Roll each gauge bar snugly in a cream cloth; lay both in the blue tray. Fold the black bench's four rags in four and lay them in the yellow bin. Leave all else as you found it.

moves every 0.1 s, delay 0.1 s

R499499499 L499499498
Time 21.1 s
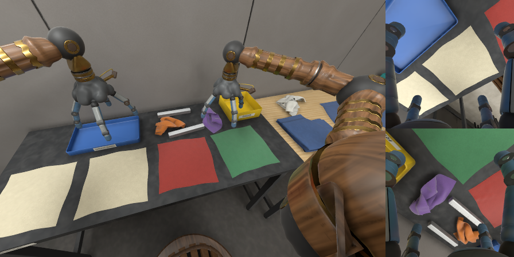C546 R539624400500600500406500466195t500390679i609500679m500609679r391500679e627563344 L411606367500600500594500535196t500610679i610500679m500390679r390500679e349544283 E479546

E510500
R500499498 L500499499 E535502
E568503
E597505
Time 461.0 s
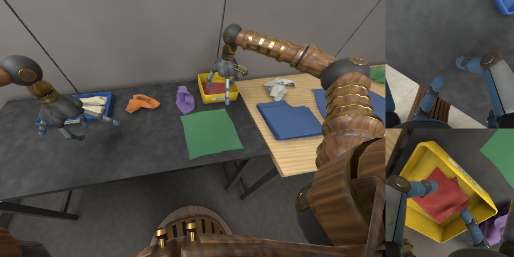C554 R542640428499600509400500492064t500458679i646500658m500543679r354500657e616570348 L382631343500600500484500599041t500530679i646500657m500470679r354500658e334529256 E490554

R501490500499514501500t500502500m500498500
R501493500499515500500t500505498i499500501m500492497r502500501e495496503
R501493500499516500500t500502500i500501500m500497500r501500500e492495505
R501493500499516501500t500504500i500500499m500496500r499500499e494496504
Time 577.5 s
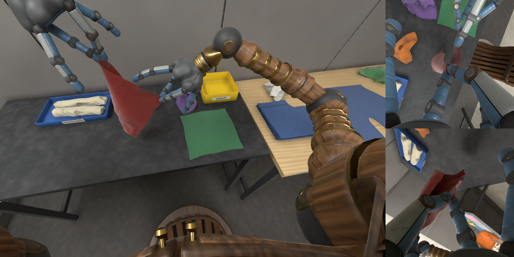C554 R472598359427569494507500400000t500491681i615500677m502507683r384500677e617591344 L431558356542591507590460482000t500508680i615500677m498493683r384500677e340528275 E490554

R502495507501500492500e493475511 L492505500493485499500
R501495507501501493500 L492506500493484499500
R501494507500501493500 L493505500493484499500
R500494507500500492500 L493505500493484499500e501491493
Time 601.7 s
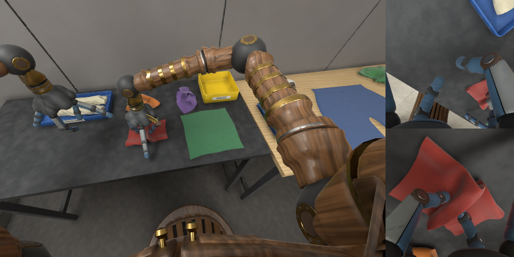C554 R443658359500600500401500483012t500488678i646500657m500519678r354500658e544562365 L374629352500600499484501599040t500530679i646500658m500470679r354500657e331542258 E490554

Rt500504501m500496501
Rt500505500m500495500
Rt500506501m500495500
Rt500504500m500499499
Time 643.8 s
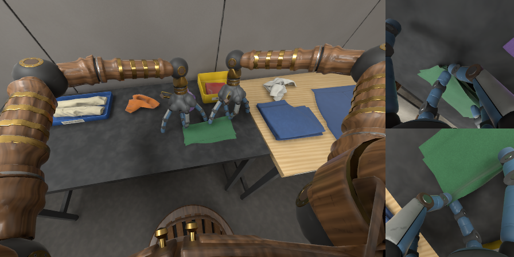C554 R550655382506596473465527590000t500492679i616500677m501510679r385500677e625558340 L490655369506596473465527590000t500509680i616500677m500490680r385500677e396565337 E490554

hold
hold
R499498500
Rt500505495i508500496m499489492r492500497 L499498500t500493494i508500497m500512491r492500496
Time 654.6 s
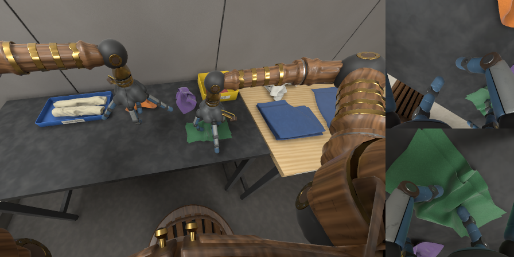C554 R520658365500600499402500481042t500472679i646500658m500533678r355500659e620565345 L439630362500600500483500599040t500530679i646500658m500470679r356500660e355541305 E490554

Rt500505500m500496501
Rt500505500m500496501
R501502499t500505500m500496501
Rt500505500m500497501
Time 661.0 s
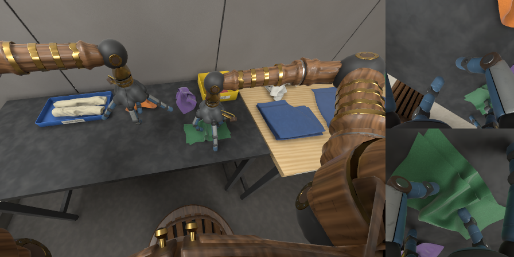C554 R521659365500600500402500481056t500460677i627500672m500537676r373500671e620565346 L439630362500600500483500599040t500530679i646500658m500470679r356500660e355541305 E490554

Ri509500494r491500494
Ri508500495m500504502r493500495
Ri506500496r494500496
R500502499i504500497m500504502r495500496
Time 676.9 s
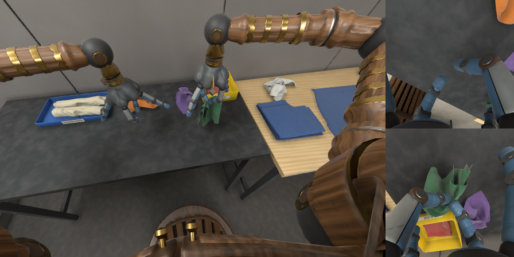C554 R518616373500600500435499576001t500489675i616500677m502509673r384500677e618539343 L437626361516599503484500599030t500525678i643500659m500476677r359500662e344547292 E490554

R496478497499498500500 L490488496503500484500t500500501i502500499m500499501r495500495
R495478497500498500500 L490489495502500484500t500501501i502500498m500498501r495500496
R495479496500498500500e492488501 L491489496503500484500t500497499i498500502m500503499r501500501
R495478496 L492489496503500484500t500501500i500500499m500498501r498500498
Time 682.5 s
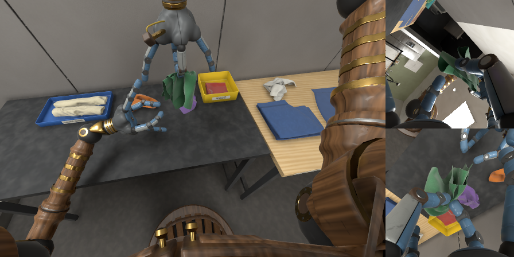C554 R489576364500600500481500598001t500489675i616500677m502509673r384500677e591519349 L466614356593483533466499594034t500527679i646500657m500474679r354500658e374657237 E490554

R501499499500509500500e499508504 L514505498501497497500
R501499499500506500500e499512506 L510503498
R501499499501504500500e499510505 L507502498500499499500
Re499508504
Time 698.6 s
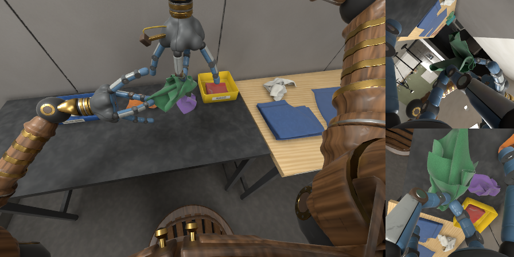C554 R492580366500600499521501598001t500489675i616500677m502509673r384500677e595522349 L459597352594514530470500595000t500505681i616500677m500488683r385500677e344625247 E490554

hold
Rt500506497m498491495r499500499
Rt500499500i510500495m498500499r490500495
Rt500488502i523500486m498513503r480500488
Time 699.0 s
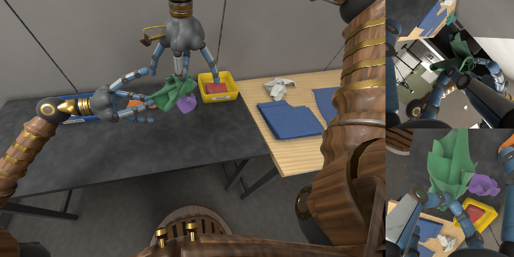C554 R492580366500600499521501598001t500489675i616500677m502509674r384500677e595522349 L459597352594514530470500595000t500505681i616500677m500488683r385500677e344625247 E490554

Rt500482503i522500486m498520505r473500482
Rt500484503i516500489r481500487
Rt500492502i511500491r489500492
Rr496500496
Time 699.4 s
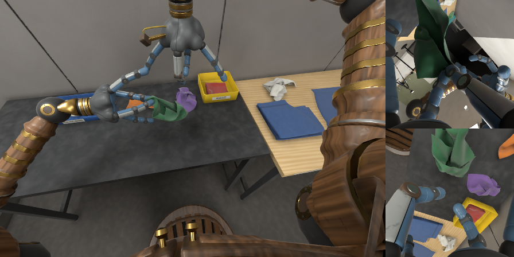C554 R492580366500600499521501598034t500473678i639500663m500526678r358500661e595522349 L458597352594514530470500595000t500505681i616500677m500488683r385500677e344625247 E490554

hold
hold
Rr497500497
R501499498r497500497
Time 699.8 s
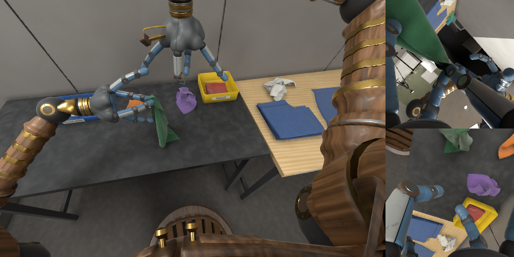C554 R492580366500600499521501598040t500470679i645500657m500529679r359500662e595522349 L458597352594514530470500595000t500505681i616500677m500488683r385500677e344625247 E490554

R501498498r497500497
hold
Rr497500497
Rr497500497
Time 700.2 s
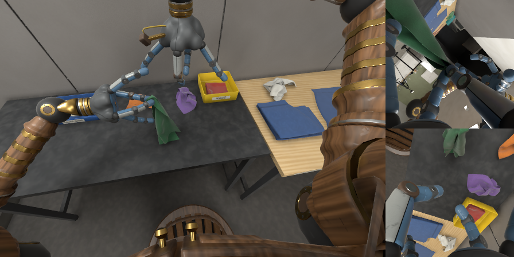C554 R492580365500600499521501598040t500470679i646500657m500529679r361500663e595522349 L458597352594514530470500595000t500505681i616500677m500488683r385500677e344625247 E490554

Rr497500497
R502499499
Rr495500496
Rr494500495
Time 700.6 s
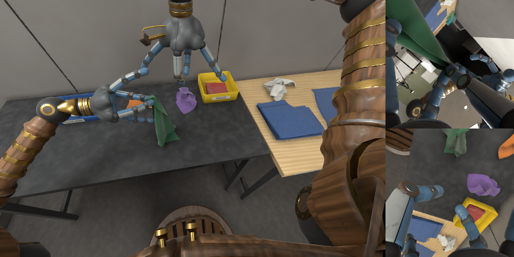C554 R492580365500600499521501598040t500470679i646500657m500529679r363500665e595522349 L458597352594514530470500595000t500505681i616500677m500488683r385500677e344625247 E490554

hold
Rr495500496
Rr495500496
Rr495500496
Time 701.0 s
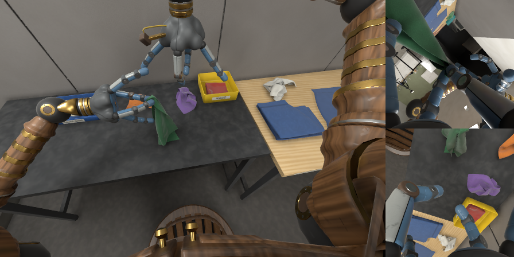C554 R492580365500600499521501598040t500470679i646500657m500529679r360500663e595522349 L458597352594514530470500595000t500505681i616500677m500488683r385500677e344625247 E490554

Rr497500497
hold
Rr498500498
hold
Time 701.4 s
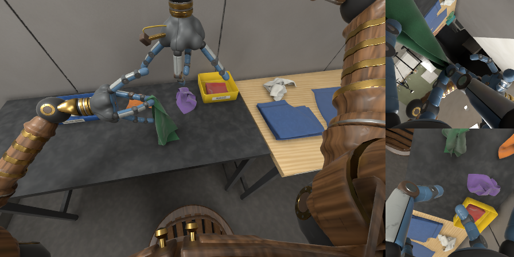C554 R492580365500600499521501598040t500470679i646500657m500529679r355500659e595522349 L458597352594514530470500595000t500505681i616500677m500488683r385500677e344625247 E490554

R503499500500500501500 L501498499500500501500
R507498500500499503500 L500495499499501503500
R513498501500497506500 L499492500499502505500
R519497502500495509500 L498488500498502508500
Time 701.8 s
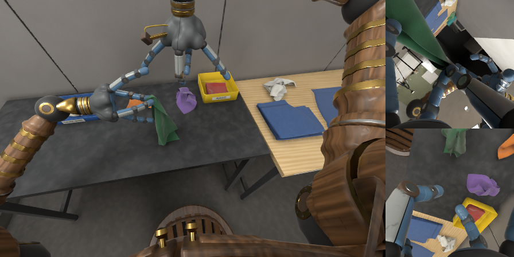C554 R494580366498600499520501598040t500470679i646500657m500529679r354500658e597523349 L458596352594516529470500595000t500505681i616500677m500488683r385500677e343622248 E490554

R524496503499495511500 L498484500498502509500
R526496503499494512500e540527488 L497483500498503510500
R525498503499493513500e538531487 L496483501497503511500
R524500503499493513500e536536487 L496482501497503511500
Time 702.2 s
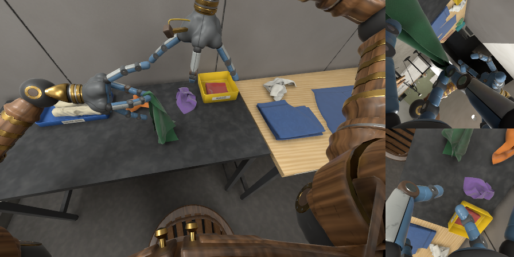C554 R503578367480598498510504599040t500470679i646500657m500529679r354500658e618536343 L456590353592532525474499597000t500505681i616500677m500488683r385500677e334601257 E490554

R521503502499494513500 L496482501498503511500
R518506501499496513500 L496482501498503511500
R515509501499497514500 L496482500497502511500
R512510501499497514500 L497482501497503511500
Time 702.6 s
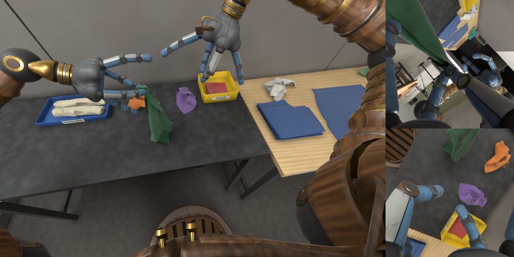C554 R510580368463593495501506600040t500470679i646500657m500529679r354500657e629549338 L454584353587546520478499598000t500505681i616500677m500488683r385500677e331586262 E490554

R511511500499498514500 L498482501498503510500e503464521
R510513500499499514500 L498483501498503510500
R509514500500498514500e514548482 L498482501497502511500
R509515499500498514500e513548479 L499481501497501511500
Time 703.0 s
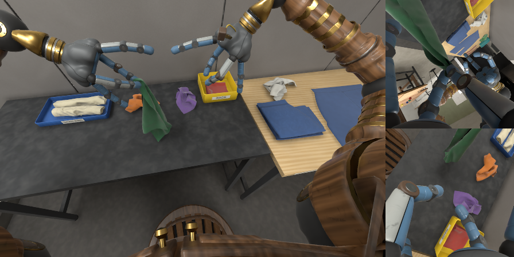C554 R514584369444582492497507600040t500470679i646500657m500529679r354500657e638570330 L452576354579560515482499598000t500505681i616500677m500488683r385500677e331568269 E490554

R509516499500498514500 L500482501498501511500
R508516500500498514500 L501482501498501512500
R508516500499498514500 L501481502498500512500
R508516500499498514500 L502481502498500511500
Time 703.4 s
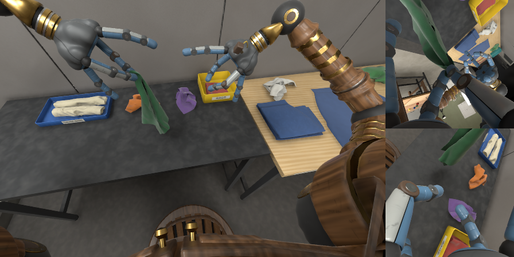C554 R517591369427568490492505600040t500470679i646500657m500529679r354500657e642592320 L451569355567573511484500599000t500505681i616500677m500488683r385500677e335549276 E490554

R508515499500498514500 L502482502499500511500
R508515499500498514500 L503482502498500512500
R507516500499498514500e491543477 L503482502498500512500
R507516500499498514500 L503482502498500511500e521471517
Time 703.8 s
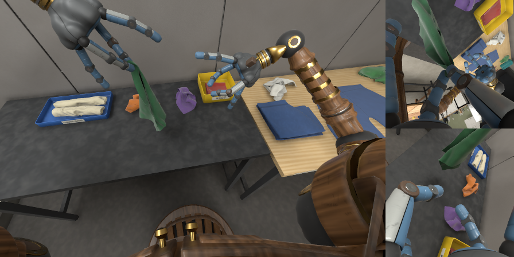C554 R521598369414550488488503599040t500470679i646500657m500529679r354500657e640615310 L451562356553584509483500599000t500505681i616500677m500488683r385500677e342531281 E490554

R507515499500498513500 L502483502498500511500e519481520
R506512500500498511500 L502485502499500509500e517487519
R504509499500499509500 L501489501499500507500e514492516
R502507499500499506500 L500492500499500506500e511497514
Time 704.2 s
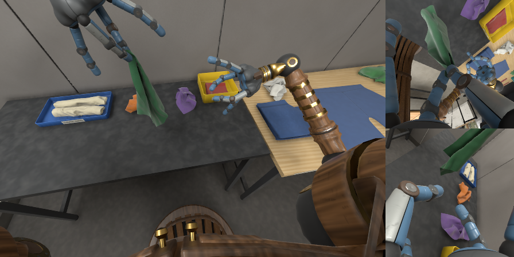C554 R523604369406532485484501599040t500470679i646500657m500529679r354500657e634631300 L452555358539592507483500599000t500505681i615500677m500488683r385500677e349521287 E490554

R501504499500499503500 L500494500e507500511
R500501499500500501500 Le504501507
L499499498500500501500
hold
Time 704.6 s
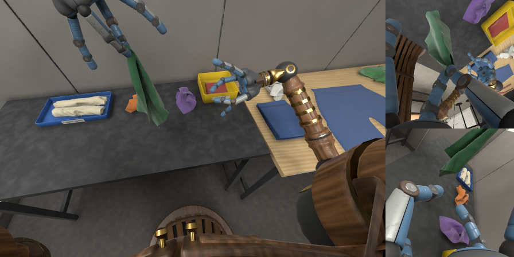C554 R524606369405525484483500599040t500470679i646500657m500529679r354500657e631636297 L452552358534594506483500599000t500505681i615500677m500488683r385500677e352520291 E490554

hold
L500500499
hold
R498499499 L499500499
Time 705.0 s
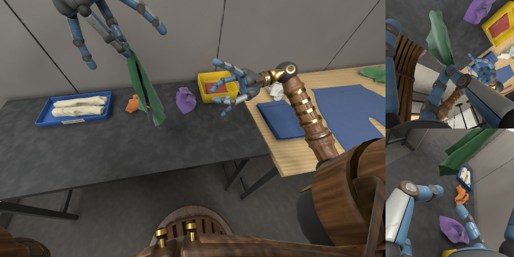C554 R524606369405525484483500599040t500470679i646500657m500529679r354500657e631636297 L452552358533594506483500599000t500505681i615500677m500488683r385500677e353519291 E490554

hold
hold
hold
hold
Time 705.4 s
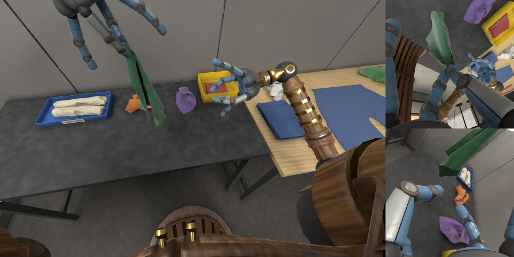C554 R524606369405526484483500599040t500470679i646500657m500529679r354500657e631636297 L452552358533594506483500599000t500505681i615500677m500488683r385500677e353520291 E490554

hold
L499500499
hold
hold
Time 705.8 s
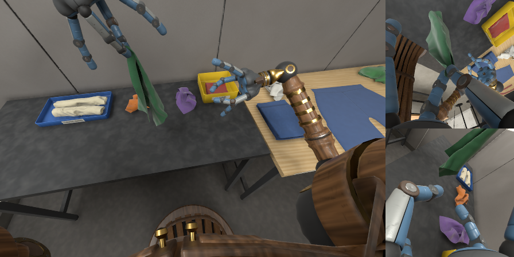C554 R524606369405526484483500599040t500470679i646500657m500529679r354500657e631636297 L452553358533594506483500599000t500505681i615500677m500488683r385500677e352520291 E490554

hold
hold
hold
hold
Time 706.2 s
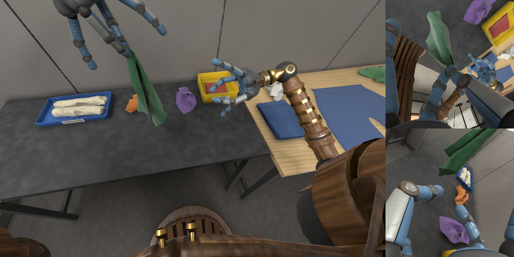C554 R524606369405526484483500599040t500470679i646500657m500529679r354500657e631636297 L452553358533594506483500599000t500505681i615500677m500488683r385500677e352520291 E490554

hold
hold
hold
hold
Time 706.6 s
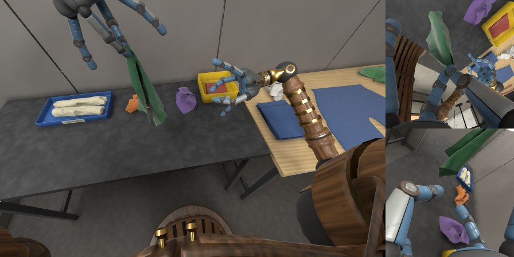C554 R524606369405526484483500599040t500470679i646500657m500529679r354500657e631636297 L452553358533594506483500599000t500505681i615500677m500488683r385500677e352520291 E490554

hold
hold
hold
hold
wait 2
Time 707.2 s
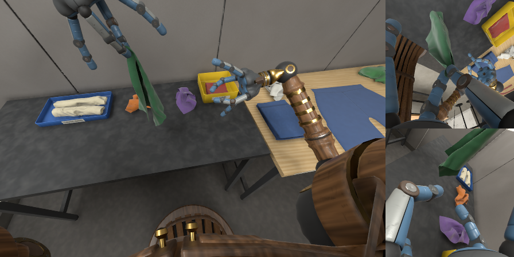C554 R524606369405526484483500599040t500470679i646500657m500529679r354500657e631636297 L452553358533594506483500599000t500505681i615500677m501488683r385500677e353520291 E490554

hold
hold
hold
hold
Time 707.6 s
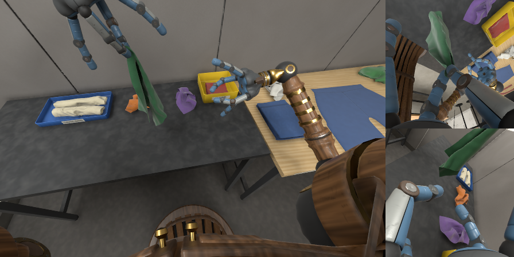C554 R524606369405526484483500599040t500470679i646500657m500529679r354500657e631636297 L452553358533594506483500599000t500505681i615500677m501488683r385500677e353520291 E490554

hold
hold
R499500499 L500499498501503500500
R498500498500500501500 L500499498502506500500
R496499498 L500499499503509500500
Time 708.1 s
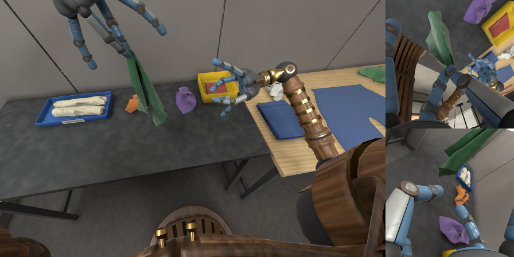C554 R524606370405525484483500599040t500470679i646500657m500529679r354500657e631636297 L452553358533594506486499599000t500505681i615500677m501488683r385500677e352521292 E490554

R496499498499500502500 L500499499504511501500
R496499498 L500499498505512501500
R496499498500500502500 L500500498505513501500
R495499497500500502500 L499500498505514501500
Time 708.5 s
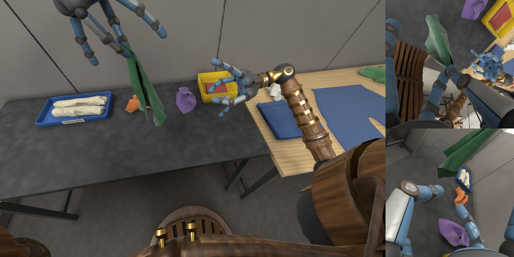C554 R522606369404523484483501599040t500470679i646500657m500529679r354500657e630638297 L452552358533594506501494600000t500505681i615500677m501488683r385500677e352523293 E490554

R495499497500500502500 L500499498505514501500
R495499498500500502500 L500499498505514501500
R496499498500500502500 L500499498505514501500
R496500498500500502500 L500499498505513500500
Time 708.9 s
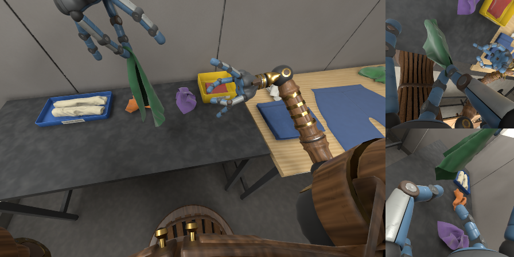C554 R520605369403520484483500599040t500470679i646500657m500529679r354500657e628640297 L452553358533594506523486596000t500505681i615500677m501488683r385500677e352527296 E490554

R496499497 L500499498505513501500
R495499497499500502500 L500500499505514501500
R495499498 L500500499505514501500
R495500498500500502500 L500499498504514501500
